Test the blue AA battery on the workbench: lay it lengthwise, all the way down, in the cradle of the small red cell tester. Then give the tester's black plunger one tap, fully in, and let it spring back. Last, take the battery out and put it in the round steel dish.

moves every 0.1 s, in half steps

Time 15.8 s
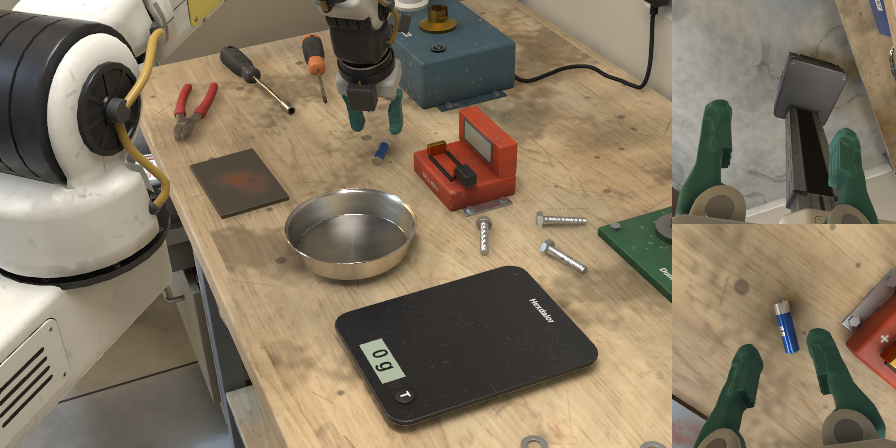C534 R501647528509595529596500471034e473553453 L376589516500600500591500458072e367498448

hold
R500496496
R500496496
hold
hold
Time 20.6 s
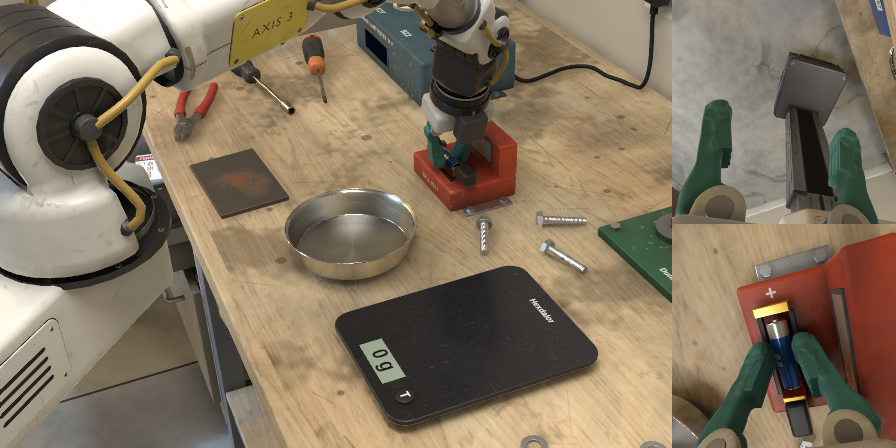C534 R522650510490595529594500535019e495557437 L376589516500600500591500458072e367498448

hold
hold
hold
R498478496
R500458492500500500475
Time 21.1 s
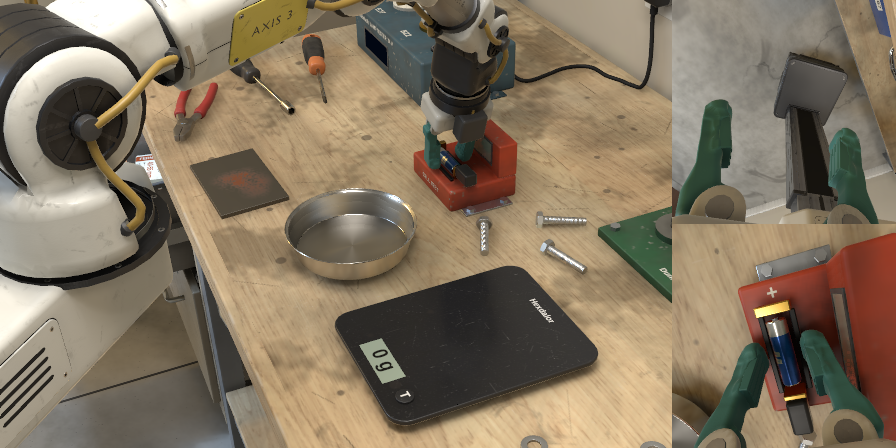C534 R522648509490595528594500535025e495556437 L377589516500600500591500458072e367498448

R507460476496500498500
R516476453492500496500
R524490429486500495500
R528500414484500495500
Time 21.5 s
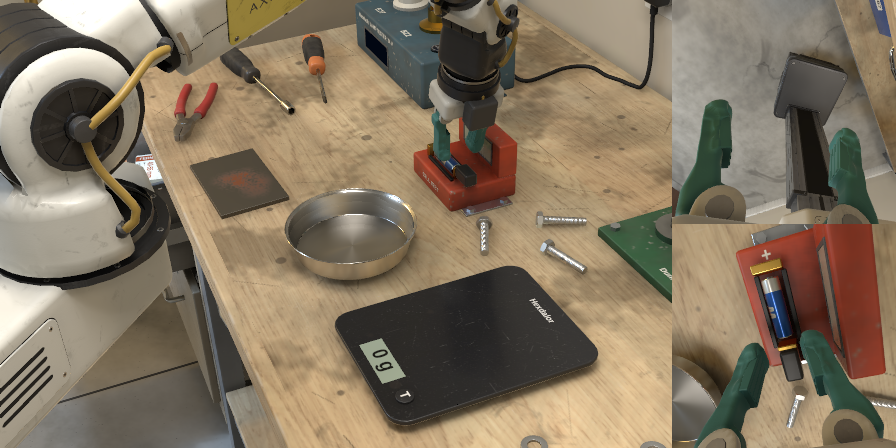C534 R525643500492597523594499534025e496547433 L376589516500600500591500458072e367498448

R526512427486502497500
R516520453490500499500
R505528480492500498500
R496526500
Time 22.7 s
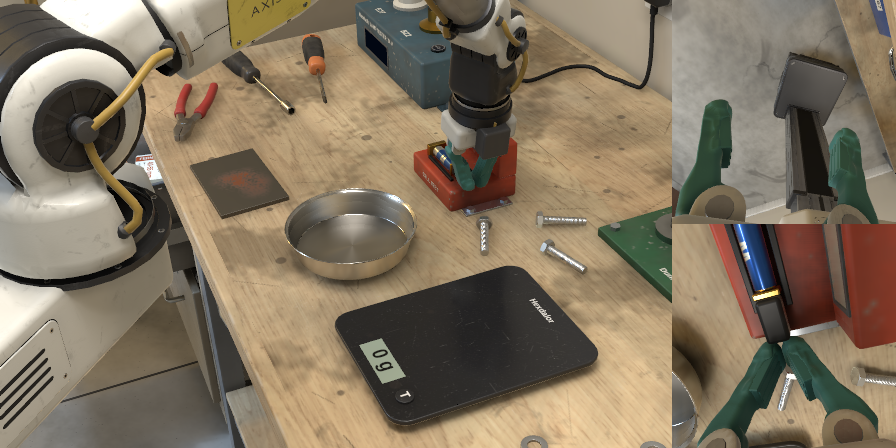C534 R528649494494599514594500534000e496550434 L377589516500600500591500458072e367498448

R505478478
R501464490
R493466514500500500500
R484476539500500500522
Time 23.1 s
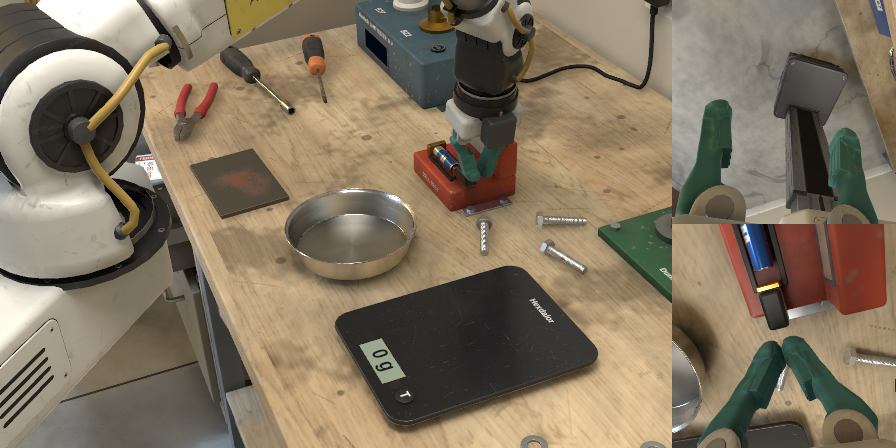C534 R528644492495599515594500534000e496545432 L377589516500600500591500458072e367498448

R473490567
R468500584
R471502570
R478500545
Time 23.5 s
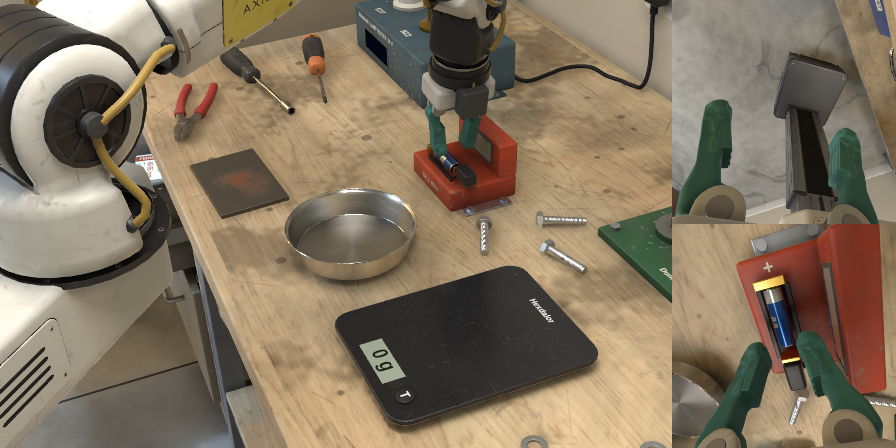C534 R523643507494599515594500534022e491553441 L377589516500600500591500458072e367498448

R491498518
R496498504
hold
hold
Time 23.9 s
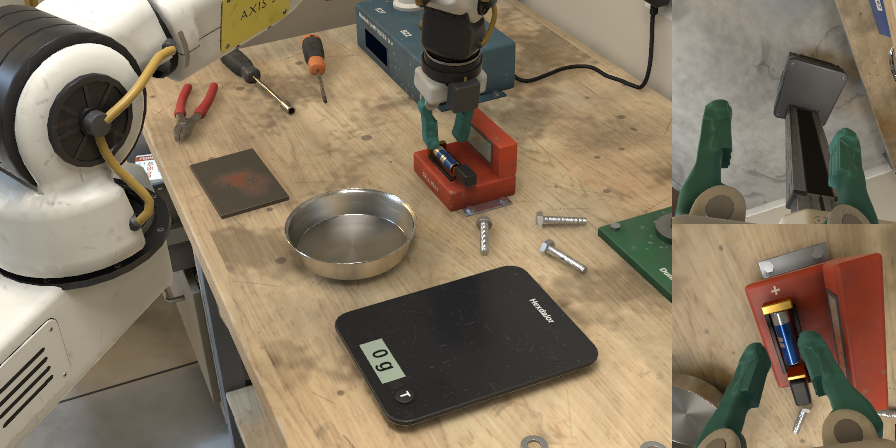C534 R522643510494599515594500534022e490555442 L377589516500600500591500458072e367498448

R500512498
R500524498
R500526498
R500522498
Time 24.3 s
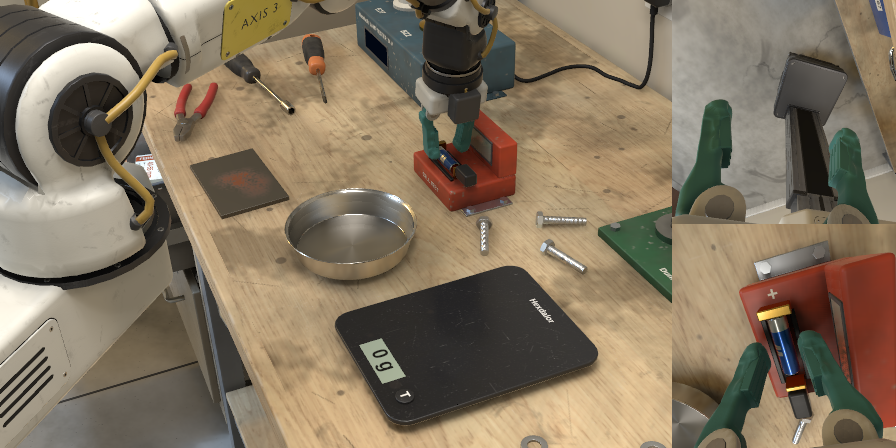C534 R522648510494599515594500534022e489559443 L377589516500600500591500458072e367498448

R500516498
R498510496
hold
R498500498
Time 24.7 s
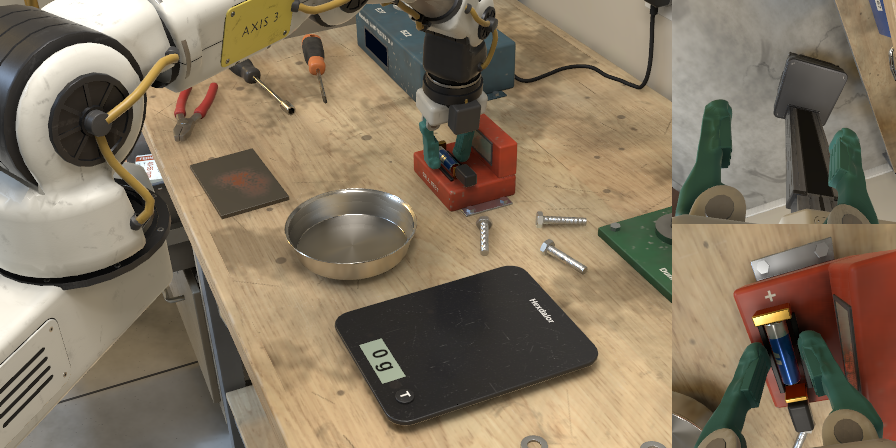C534 R522650510494599515594500534022e489561443 L376589516500600500591500458072e367498448

hold
R498500498500500498478
hold
hold
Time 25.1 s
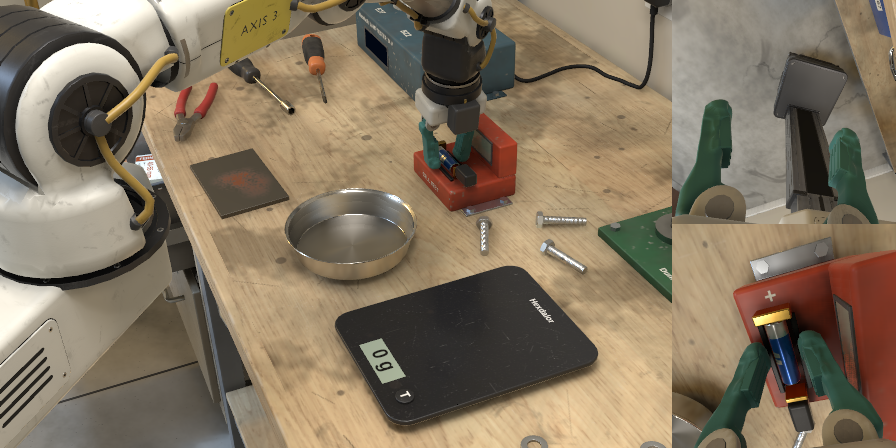C534 R522650510495599515594499534022e489561443 L376589516500600500591500458072e367498448

hold
R500500498
hold
L500498498
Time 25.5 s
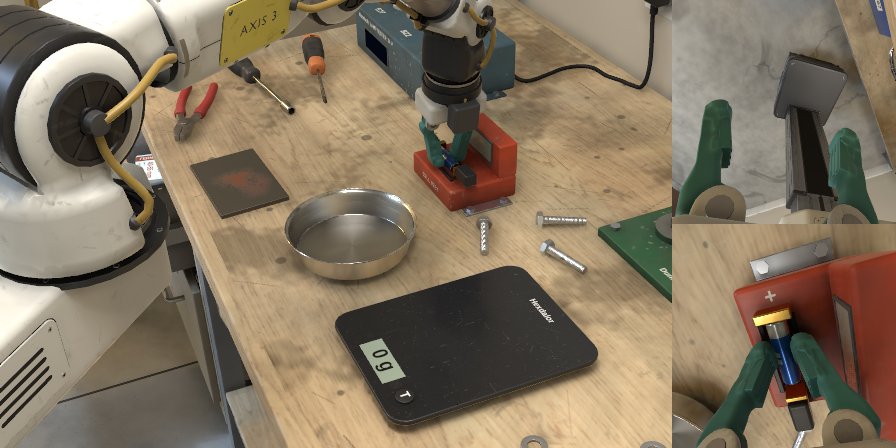C534 R522650510495599515594499534012e489561443 L376589516500600500591500458072e367498448

hold
hold
R500480498
R498460496
R491452488
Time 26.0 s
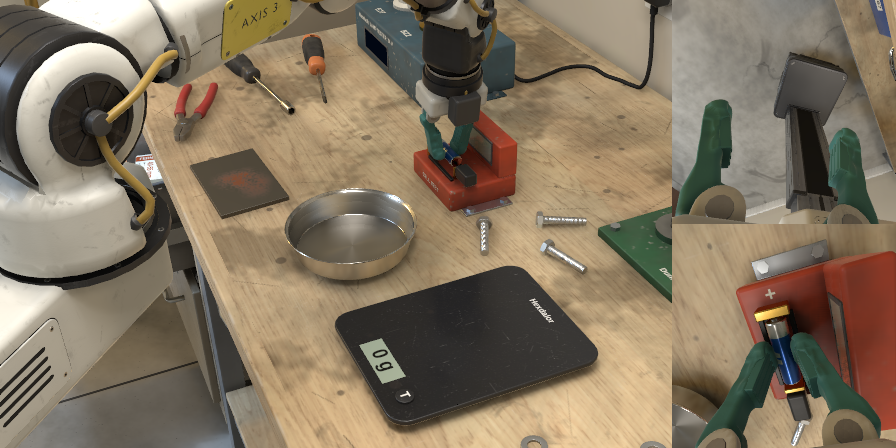C534 R522646510496599515594499534012e489557443 L377589516500600500591500458072e367498448

R483456481
R464470462
R445486441
R432496429
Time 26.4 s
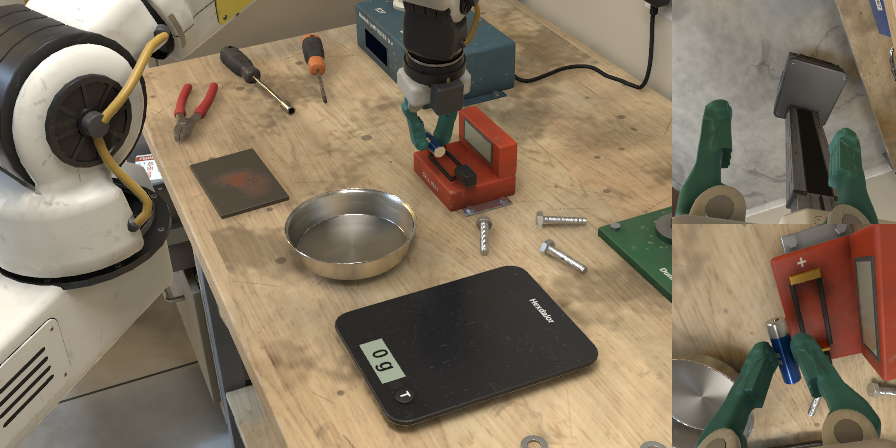C534 R515640503496599515594499534012e489541438 L376589516500600500591500458072e367498448

R428500424
R426500422
R426502422
R430504425
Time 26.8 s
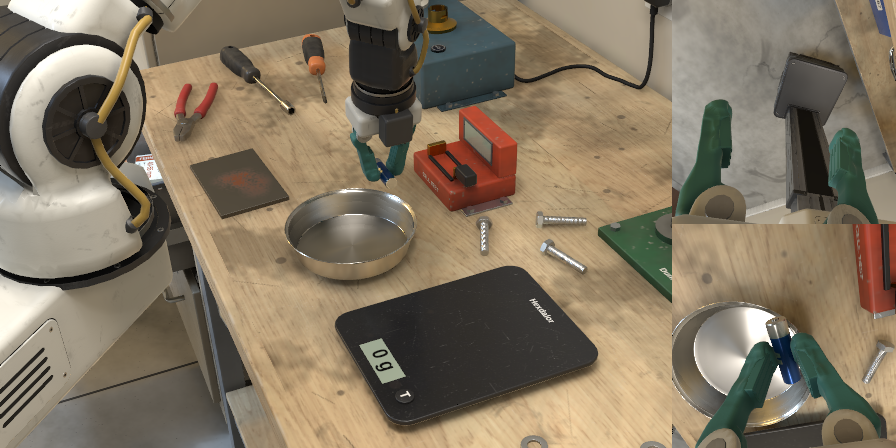C534 R500641487496599515594499534012e485527433 L376589516500600500591500458072e367498448

R437508433
R456518454
R477528475
R490520491
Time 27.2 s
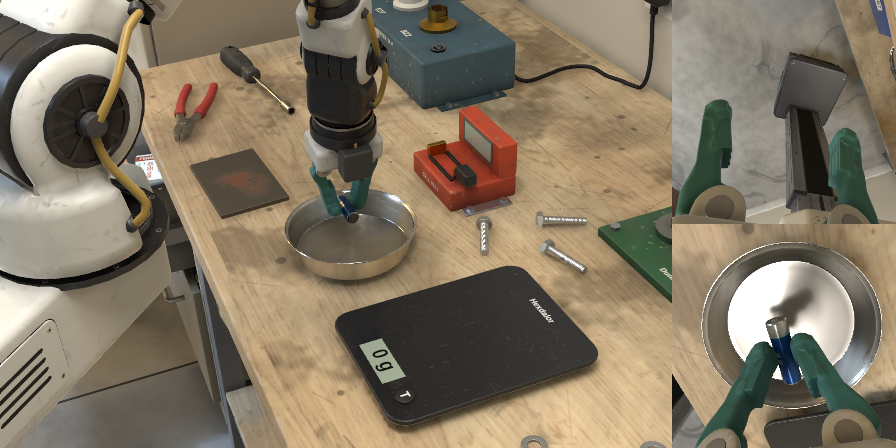C534 R490644477495599515594499534012e482524433 L376589516500600500591500458072e367498448

R498506496
hold
hold
R498514498
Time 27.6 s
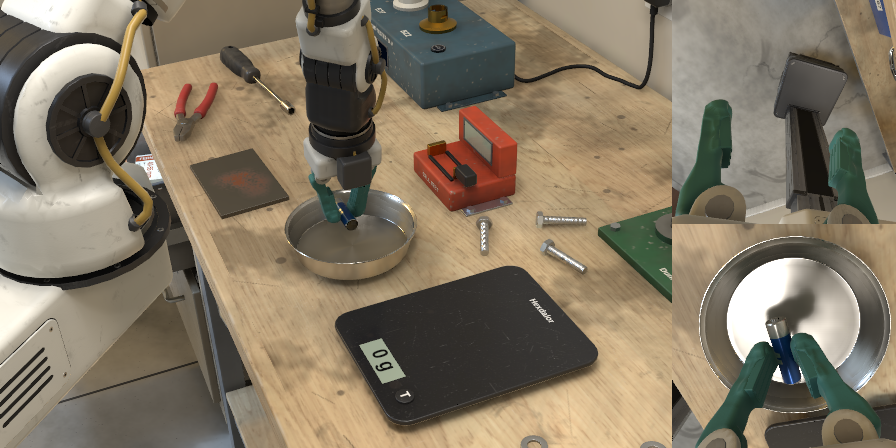C534 R490645476495599515594499534012e482525433 L376589516500600500591500458072e367498448

R498530498
R500534500502500502500
R500530500
R500520498
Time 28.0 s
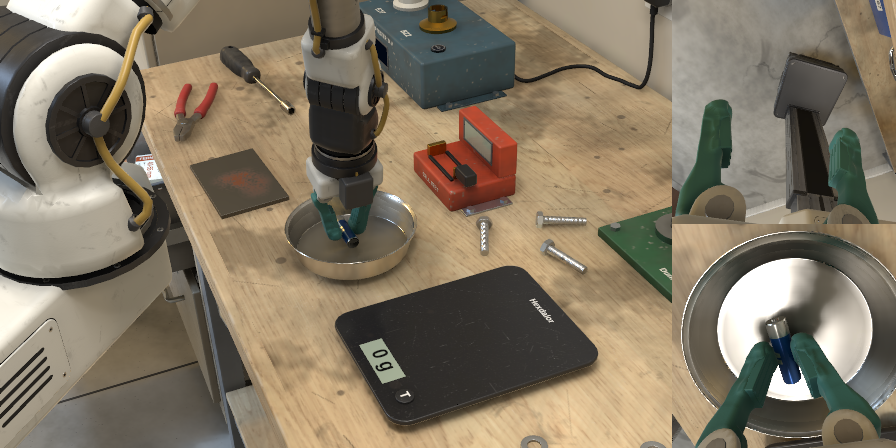C534 R490652477494599515594500534012e485530436 L377589516500600500591500458072e367498448

R498510496500498500524
hold
R498500498
hold
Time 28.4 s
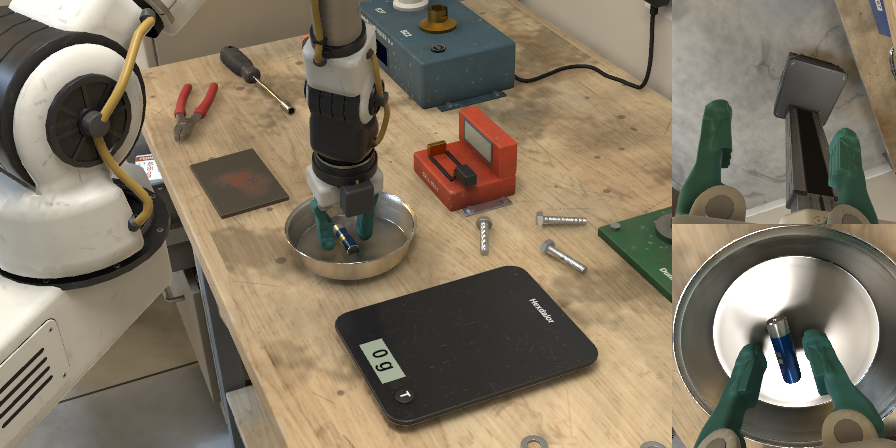C534 R489654476494599515594500535035e485532436 L376589516500600500591500458072e367498448

hold
hold
hold
hold
R500480498
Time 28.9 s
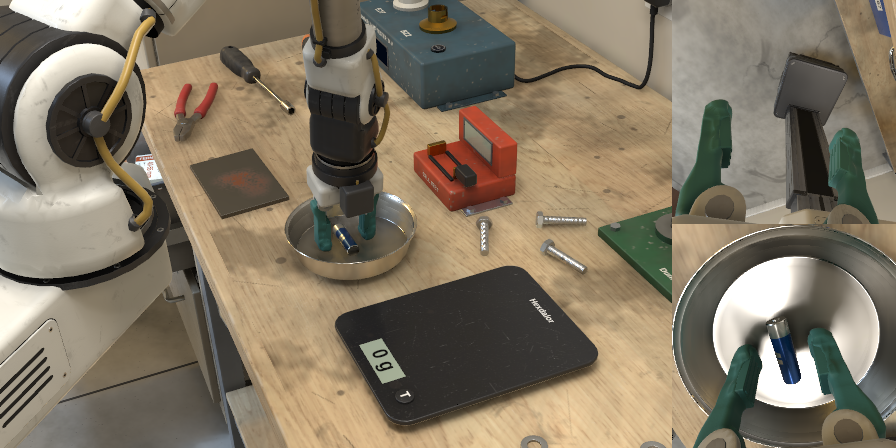C534 R489654476494599515594500535036e485532436 L376589516500600500591500458072e367498448

R500458498500500500536
R500436498
R500422498
R498414498
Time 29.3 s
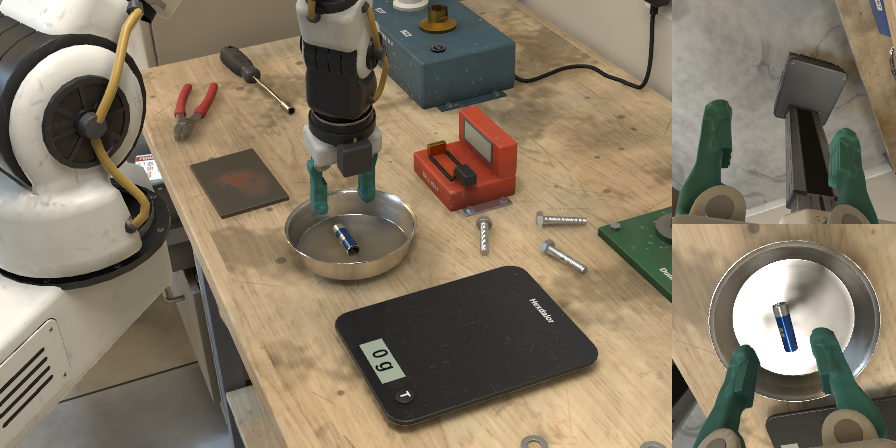C534 R490639476494599515594500535047e483522430 L376589516500600500591500458072e367498448

R498420498
R500438498
R500460500500500500500
R500482498
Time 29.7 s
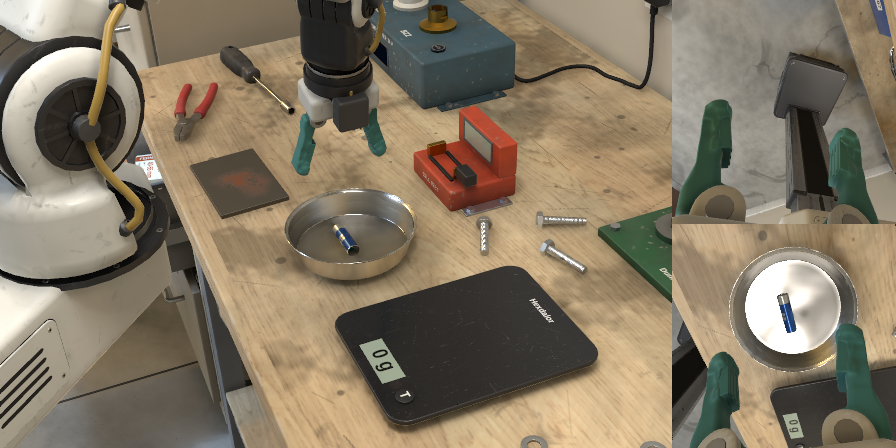C534 R490628476495599516594500534072e479514424 L376589516500600500591500458072e367498448

hold
hold
hold
hold
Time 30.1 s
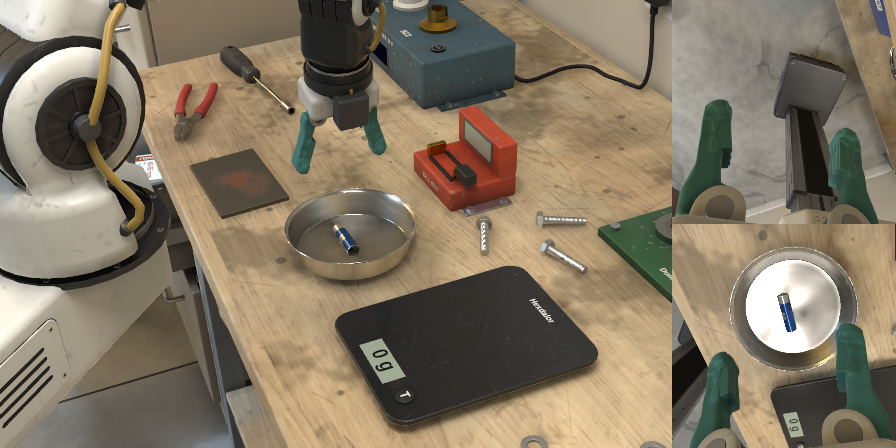C534 R490628476494599515594500534072e478513423 L376589516500600500591500458072e367498448

hold
hold
hold
hold
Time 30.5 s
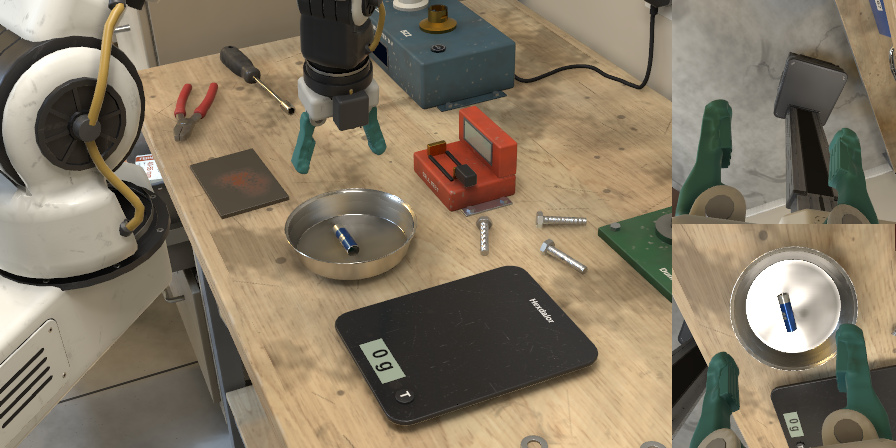C534 R490628476494599515594500534072e478513423 L376589516500600500591500458072e367498448

done
